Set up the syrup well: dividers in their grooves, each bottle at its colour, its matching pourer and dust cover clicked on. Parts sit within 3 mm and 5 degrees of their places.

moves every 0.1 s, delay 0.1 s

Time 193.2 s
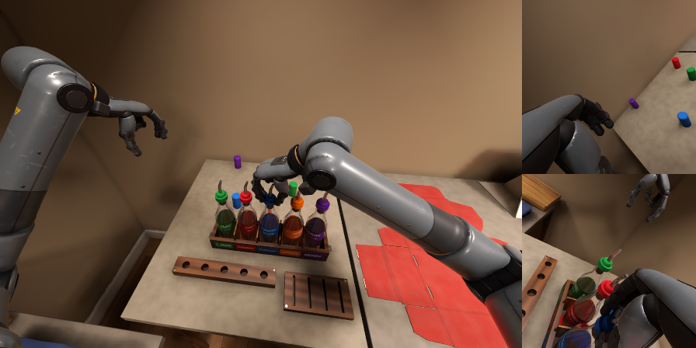C540 R505593340498600502412497547025t515523623i525562625m506565624r486543556e598581285 L428568364502600506463506407064t516494623i527413625m506413625r487460566e389582279 E508541

Rt500499500i500502500m500502500
Rt500499500i500502500m500503500
Rt500498500i500503500m500503500
Rt501495500i501510500m500507500r500498504
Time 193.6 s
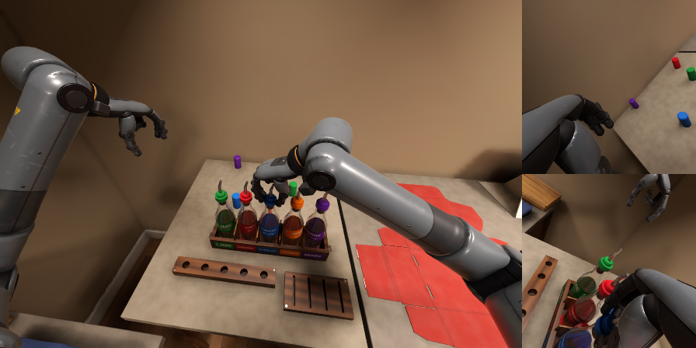C540 R505594340498600502412497547030t515520624i525565624m506568624r486543556e598581285 L428568364502600506464506407064t516494623i527413625m506413625r487460566e389582279 E508541

Rt502497500m500505500r500497506
R500500500t502499500r500498507
Rt501502500m500501500r500500506
Rr500500504
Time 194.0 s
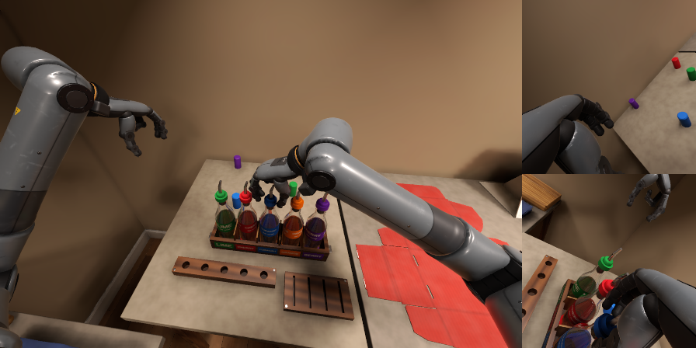C540 R505594340498600502412497547041t516517624i526574624m506573624r487540563e598581285 L428568364502600506463506407064t516494623i527413625m506413625r487460566e389582279 E508541

Rt500502500
Rr500500501
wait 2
R500494500
R500485500
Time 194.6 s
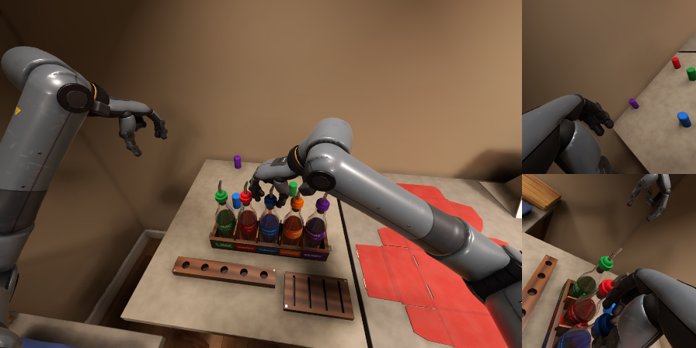C540 R505594340498600502412497547039t517519624i526574624m506574624r487540566e598581285 L428568364502600506463506407064t516494623i527413625m506413625r487460566e389582279 E508541

R500476500
R500470500i500501500m500501500
R501470501t500498500i500502500m500503500
R501476502
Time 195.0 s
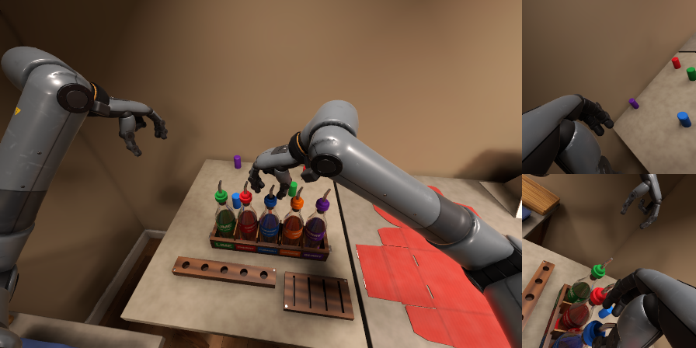C540 R505583340498600502412497547040t517519624i526575624m506574624r487540566e597576289 L428568364502600506463506407064t516494623i527413625m506413625r487460566e389582279 E508541

R504488508
R509501517
R513513526
R517522534501500501500
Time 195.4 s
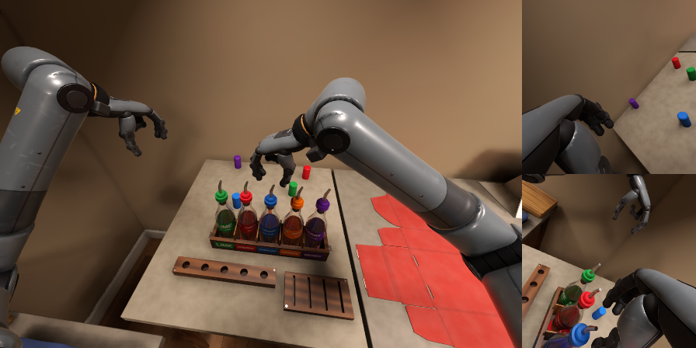C540 R507579344498600502412497547043t517517624i526576624m506577625r487540566e597574290 L428568364502600506464506407064t516494623i527413625m506413625r487460566e389582279 E508541

R518527538
R519530539500500501500
R519531538
R518531537
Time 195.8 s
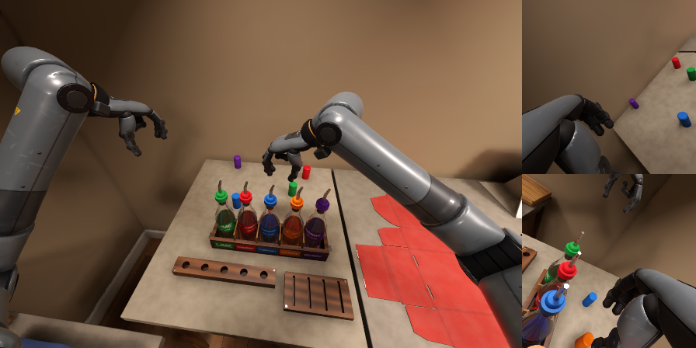C540 R515590360497600502412496547043t517517624i526576624m506577625r487540566e595576290 L428568364502600506464506407064t516494623i527413625m506413625r487460566e389582279 E508541

R518531537501500501500
R518532537
R518533537
R517533536
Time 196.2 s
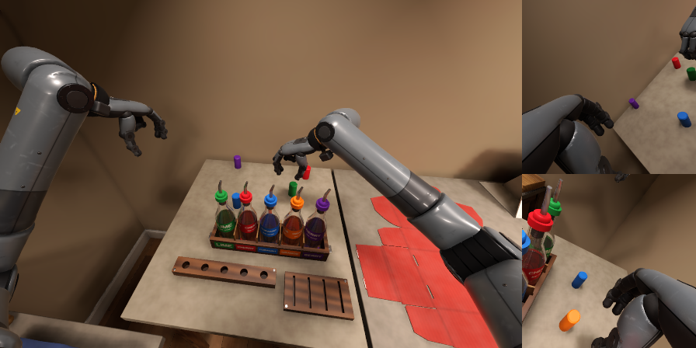C540 R524606379495600502412495547043t517517624i526576624m506577625r487540566e589578293 L428568364502600506464506407064t516494623i527413625m506413625r487460566e389582279 E508541

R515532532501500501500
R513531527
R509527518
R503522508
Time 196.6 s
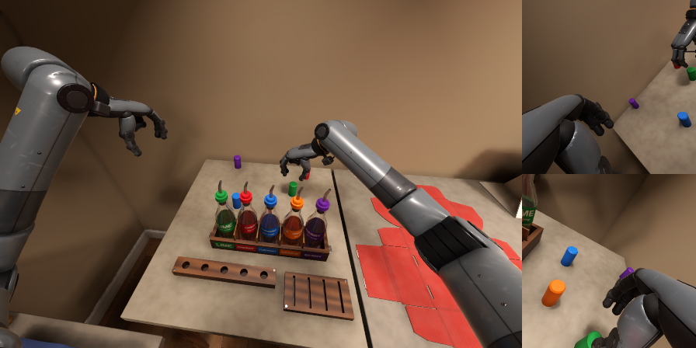C541 R530620392494600502412494547043t517517624i526576624m506577625r487540566e580577298 L428568364502600506464506407064t516494623i527413625m506413625r487460566e389582279 E508541

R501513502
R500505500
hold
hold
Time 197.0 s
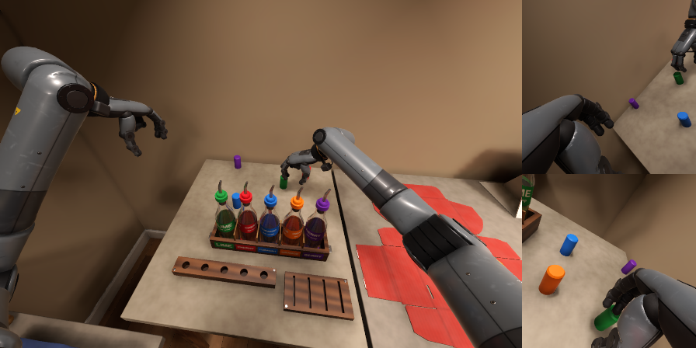C540 R531625394495600503412494547043t517517624i526576624m506577625r487540566e578578298 L428568364502600506463506407064t516494623i527413625m506413625r487460566e389582279 E508541

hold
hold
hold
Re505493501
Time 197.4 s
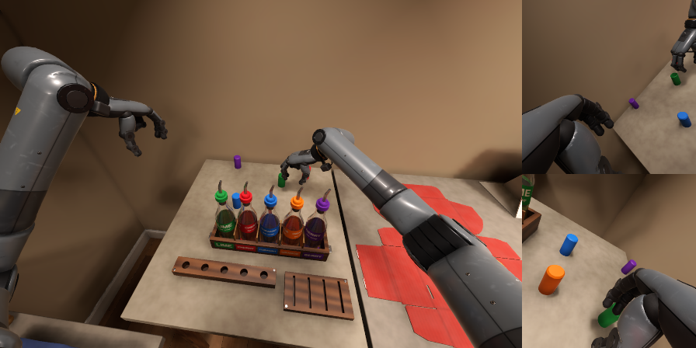C540 R531625394495600503412494547043t517517624i526576624m506577625r487540566e578578298 L428568364502600506463506407064t516494623i527413625m506413625r487460566e389582279 E508541

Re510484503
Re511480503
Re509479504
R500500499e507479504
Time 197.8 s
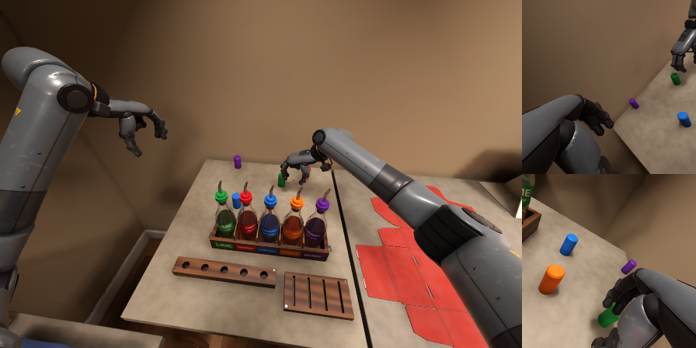C540 R531625394495600503412494547043t517517624i526576624m506577625r487540566e582570299 L428569364502600506463506407064t516494623i527413625m506413625r487460566e389582279 E508541

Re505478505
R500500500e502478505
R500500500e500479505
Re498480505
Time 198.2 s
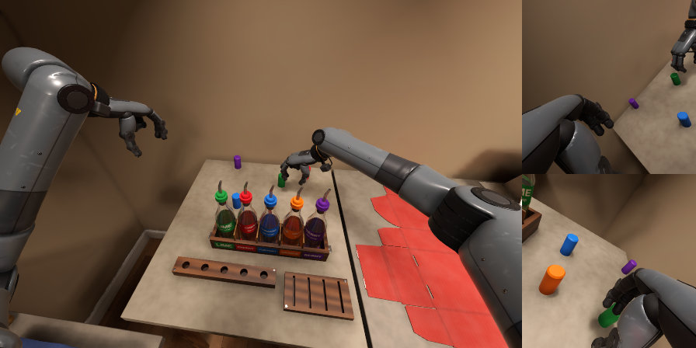C540 R531625394495600503412494547043t517517624i526576624m506577625r487540566e584561301 L428568364502600506463506407064t516494623i527413625m506413625r487460566e389582279 E508541

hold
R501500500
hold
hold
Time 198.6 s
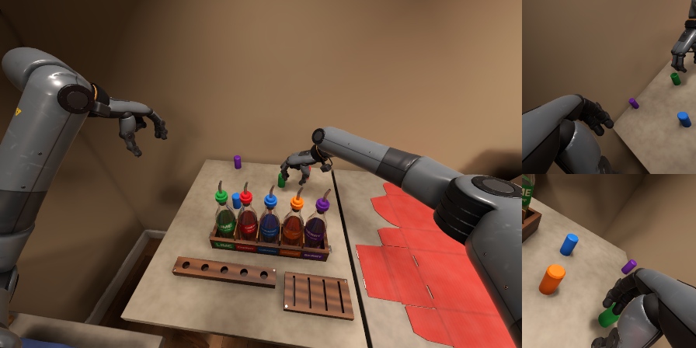C540 R531626394495600503412494547043t517517624i526576624m506577625r487540566e583558302 L428569364502600506463506407064t516494623i527413625m506413625r487460566e389582279 E508541

hold
R497493504500504500500
R493487509500509500500
R486486518500513500500
R481490524500515500500
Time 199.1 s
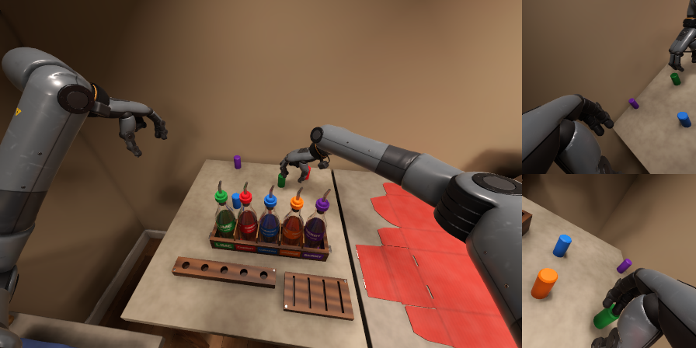C540 R529622397495600503417494555043t517517624i526576624m506577625r487540566e580556303 L428569364502600506463506407064t516494623i527413625m506413625r487460566e389582279 E508541

R481496525500514500500
R484503520501512499500e471498508
R491510511501508499500
R498513504501504500500
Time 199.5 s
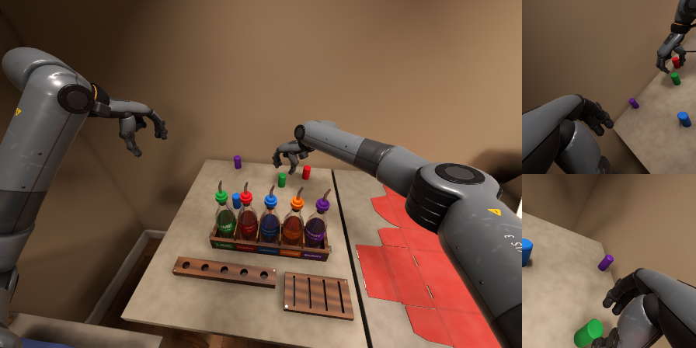C541 R522621405496600504428494569043t517517624i526576624m506577625r487540566e570555306 L428569364502600506464506407064t516494623i527413625m506413625r487460566e389582278 E508541

R501511501
hold
R500500500
hold
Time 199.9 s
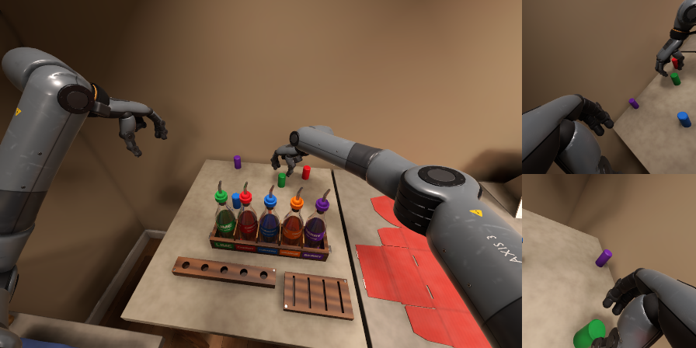C540 R521625407496600505430494571043t517517624i526576624m506577625r487540566e567557306 L428569364502600506463506407064t516494623i527413625m506413625r487460566e389582279 E508541

hold
hold
hold
hold
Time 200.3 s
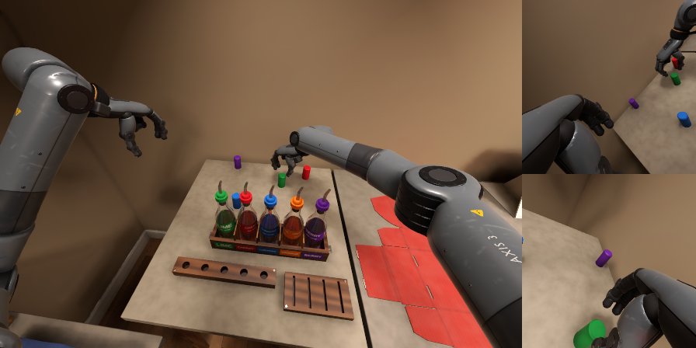C540 R521625407496600505430494571043t517517624i526576624m506577625r487540566e568557306 L428569364502600506463506407064t516494623i527413625m506413625r487460566e389582279 E508541

R500506500
R500513500
R499518500
R500520500
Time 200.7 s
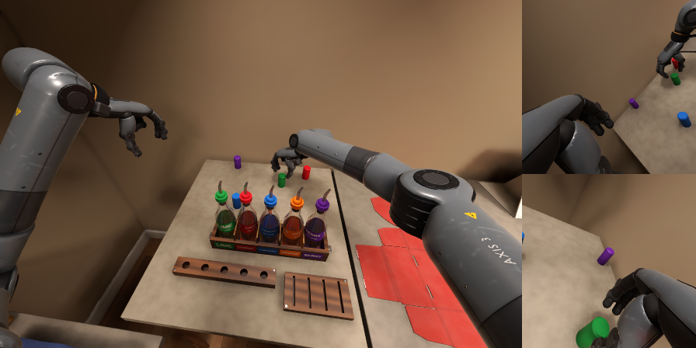C540 R521630407496600505430494571043t517517624i526576624m506577625r487540566e565560306 L428569364502600506463506407064t516494623i527413625m506413625r487460566e389582279 E508541

R500517500
R500512500
R500506500
hold
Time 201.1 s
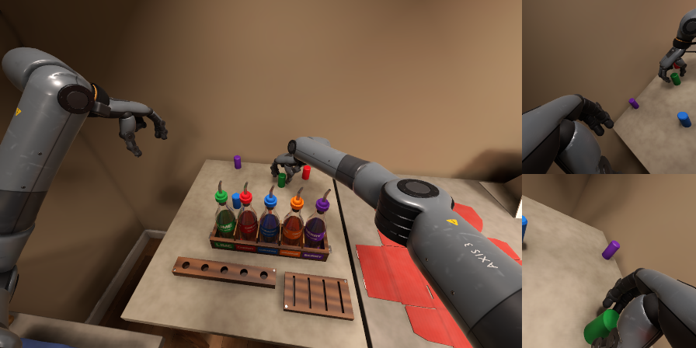C540 R521635407496600505430494571043t517517624i526576624m506577625r487540566e561564306 L428569364502600506463506407064t516494623i527413625m506413625r487460566e389582279 E508541

hold
Rt500504500i500498500m500497500
Rt500506500i500496500m500495500
Ri500496500m500495500
Rt500504500i500496500m500495500
Rt500504500i500496500m500495500
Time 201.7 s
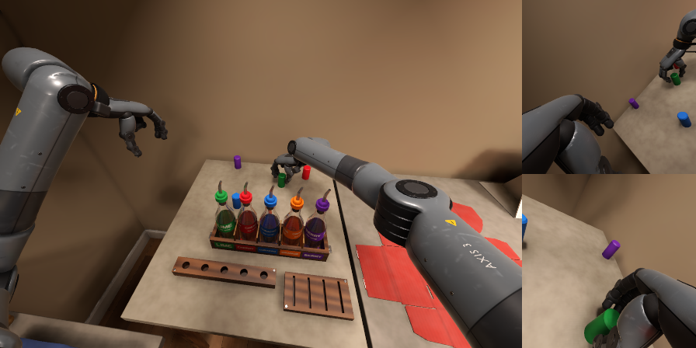C540 R521635407496600505430494571033t517523624i526572624m506572625r487540566e561564306 L428569364502600506463506407064t516494623i527413625m506413625r487460566e389582279 E508541

Rt500504500i500496500m500495500
Rt500504500i500496500m500495500
Rt500499500i500496500m500499500
Rt500499500i500496500
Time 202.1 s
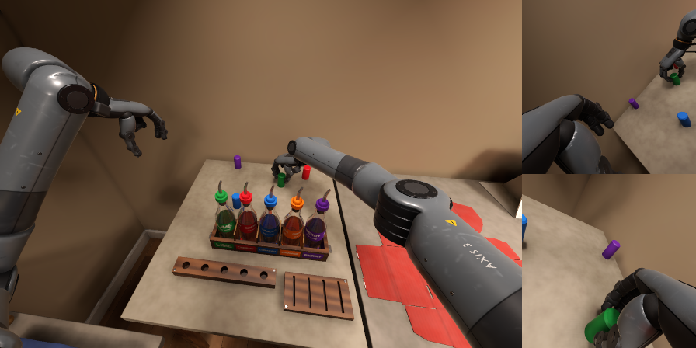C540 R521635407496600505430494571026t517525624i525568624m506567625r487540566e561564306 L428569364502600506463506407064t516494623i527413625m506413625r487460566e389582279 E508541

Rt500501499i500501500m500499499
Rt501510498i500499499m500495498r500500499
Rt502517496i500495498m500493497r500500497
Rt502518495i499492498m500492497
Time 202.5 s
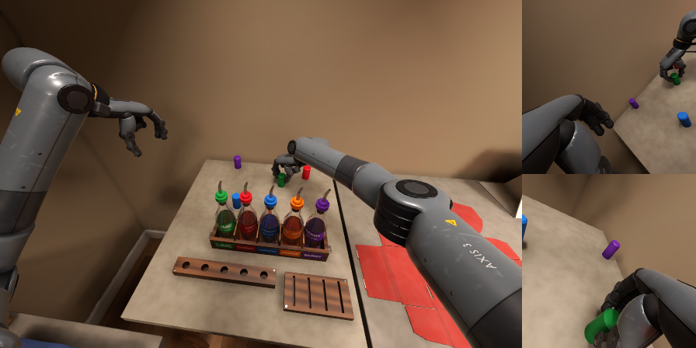C540 R521635407496600505430494571024t517526623i525567624m506567624r487540566e561564306 L428569364502600506463506407064t516494623i527413625m506413625r487460566e389582279 E508541

Rt501516496m500491497r500500497
Rr500500497
Rt501516496r500500497
Rr500500497
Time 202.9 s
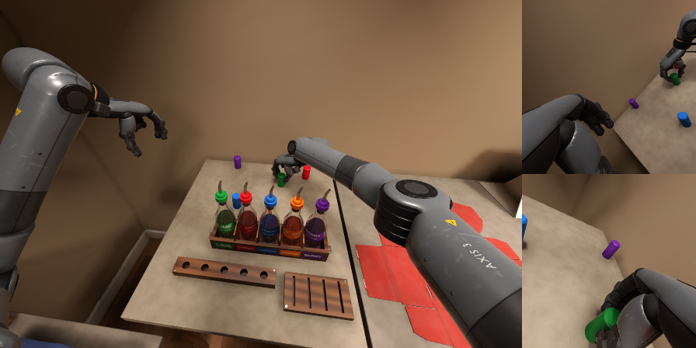C540 R521635407496600505430494571023t517527623i525566624m506566624r487540562e561564306 L428569364502600506463506407064t516494623i527413625m506413625r487460566e389582279 E508541

R500498499t502517495i499492498m500491497r500500497
R499492499t502518495
R498483498m500490497r500501498
R493475490i499491498e526476501
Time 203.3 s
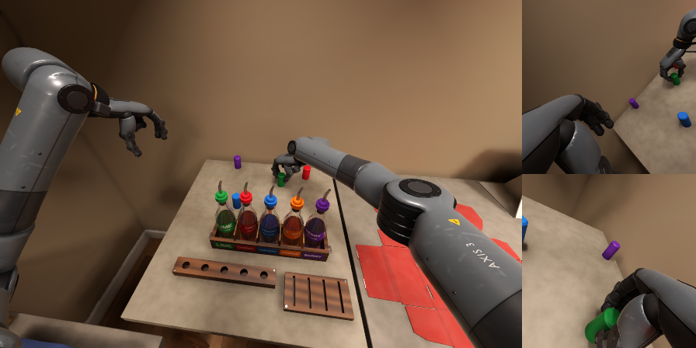C541 R521633406496600505430494571023t517527623i525566624m506566624r487540558e565562306 L428569364502600506463506407064t516494623i527413625m506413625r487460566e389582278 E508541

R488470482e532466498
R483467475r500501499
R479464471
R477464469
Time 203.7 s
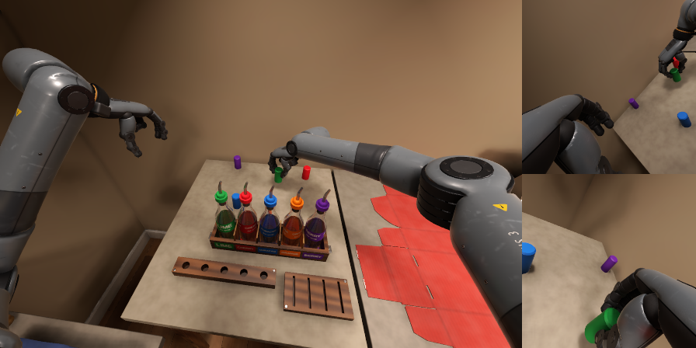C540 R514619398496600505430493571023t517527623i525566624m506566625r487542557e578545304 L428569364502600506463506407064t516494623i527413625m506413625r487460566e389582279 E508541

R477465468e512462492
R477465468
R476465468499500500500
R476465469
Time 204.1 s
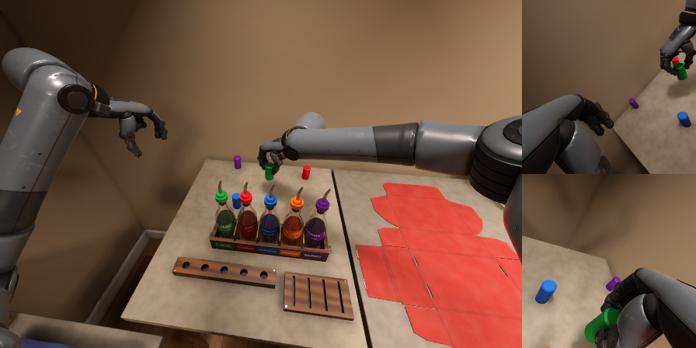C540 R506605386496600506430493571023t517527623i525566624m506566625r487542557e582533302 L428569364502600506463506407064t516494623i527413625m506413625r487460566e389582279 E508541

R477465469
R477466469e499474491
R476466469e496474491
R476466468e496477491
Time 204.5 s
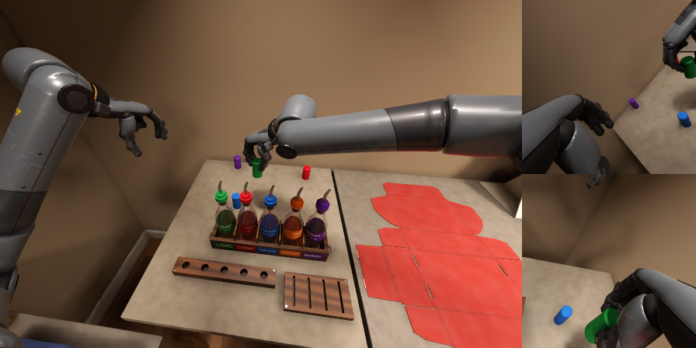C540 R494588370496600505430494571023t517527623i525566624m506566625r487542557e582518296 L428569364502600506463506407064t516494623i527413625m506413625r487460566e389582279 E508541

R476465468e496478491
R476467468
R476468468499500499500
R476470469
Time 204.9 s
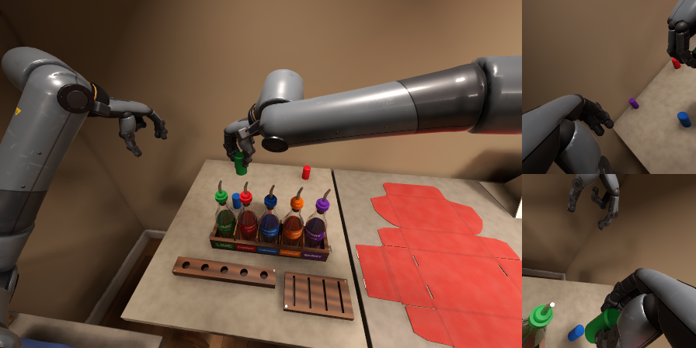C540 R485575358496600505430493571023t517527623i525566624m506566625r487542557e581511293 L428569364502600506464506407064t516494623i527413625m506413625r487460566e389582279 E508541

R477472470
R482481476e491486493
R488491483
R494503492
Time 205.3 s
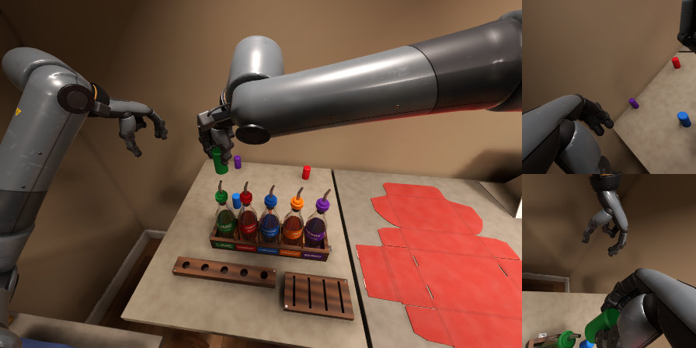C540 R475563344497600504430495571023t517527623i525566624m506566625r487542557e577503290 L428568364502600506463506407064t516494623i527413625m506413625r487460566e389582279 E508541

R498510498
R500509500
hold
R500500500
